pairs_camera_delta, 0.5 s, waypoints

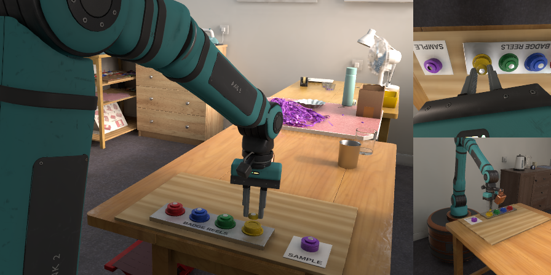R 110 174 953, -3 96 28, -97 -9 21, 24. Camera 508, 3 -96 -29

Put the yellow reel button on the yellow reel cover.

position x=-1 y=+16 z=+5 grip=-5
